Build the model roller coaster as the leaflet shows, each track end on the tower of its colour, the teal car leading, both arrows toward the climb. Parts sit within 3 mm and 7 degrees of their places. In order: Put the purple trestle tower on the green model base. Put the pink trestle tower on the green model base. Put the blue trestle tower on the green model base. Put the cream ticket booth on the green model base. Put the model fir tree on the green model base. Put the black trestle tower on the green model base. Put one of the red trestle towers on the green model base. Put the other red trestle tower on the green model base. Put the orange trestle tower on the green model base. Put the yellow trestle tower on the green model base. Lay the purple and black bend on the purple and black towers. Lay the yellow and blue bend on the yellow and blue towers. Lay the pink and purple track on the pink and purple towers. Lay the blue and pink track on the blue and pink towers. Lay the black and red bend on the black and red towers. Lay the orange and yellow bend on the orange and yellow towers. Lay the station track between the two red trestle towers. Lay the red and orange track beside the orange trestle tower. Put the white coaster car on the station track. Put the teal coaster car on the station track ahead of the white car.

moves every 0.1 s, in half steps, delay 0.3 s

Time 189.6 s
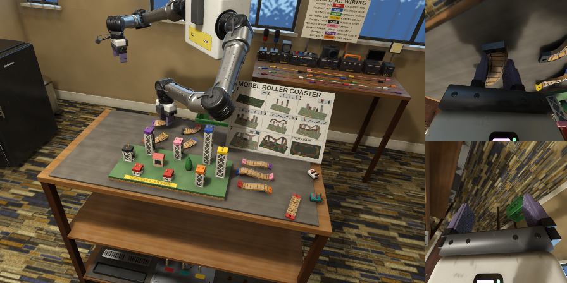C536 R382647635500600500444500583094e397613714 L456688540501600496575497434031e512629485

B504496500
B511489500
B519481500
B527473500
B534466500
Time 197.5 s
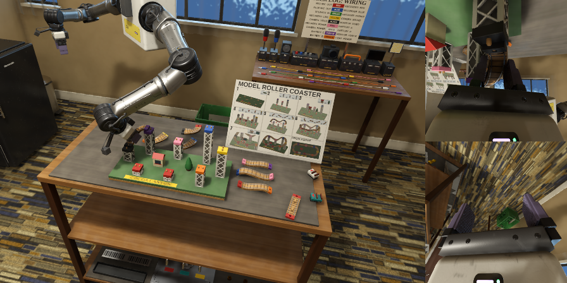C536 R296648651500600500445500583094e312613731 L432669481532579553423489562042e482598494

hold
L495490493e497490497
L492476488500500500509
L495452485499500502500
L504434493497502503500
L525426505492506509500
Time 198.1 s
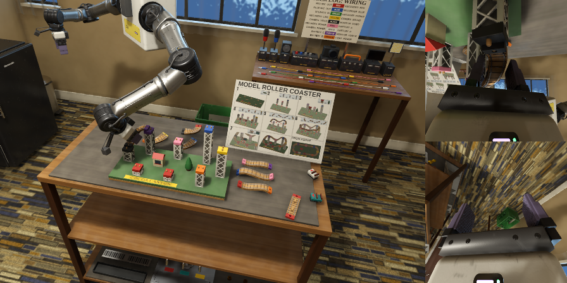C536 R296648652500600500445500583094e312614731 L432668480532579553423489562042e481596493

L547434519489512516500
L572456533483516523500
L588482541479520527500
L594514544477522527500
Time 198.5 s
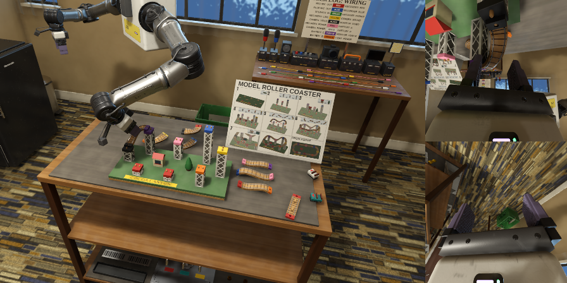C536 R296647651500600500445500583094e312614731 L434654480529582549425488565051e490587496

L590540540478524526500
L582564539478522523500
L579578536477520520500
L575584535477520520500e528474532
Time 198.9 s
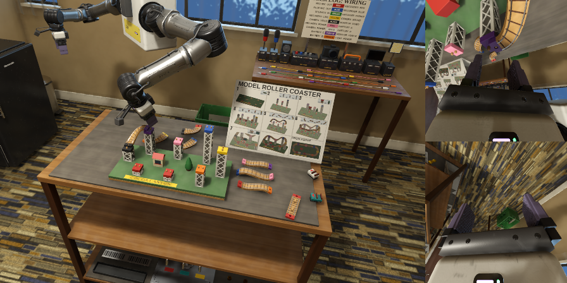C536 R297648651500600500445500583094e312614731 L452653488519593531438487577051e508569508

L572582533479522519500
L568580532479520516500
L562574526480516514500
L544560522485512511500
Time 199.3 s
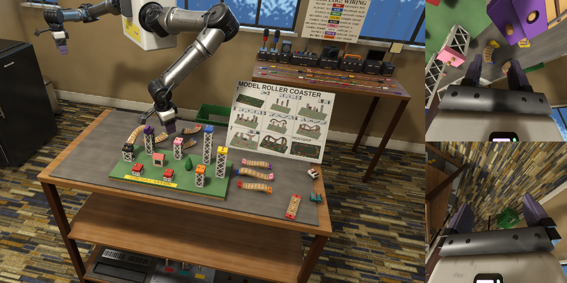C536 R296647651500600500445500583094e312613731 L468669496509599514452492588051e513563515

L528544513491508508500
L513526506
L504514501
L498506499498500499500
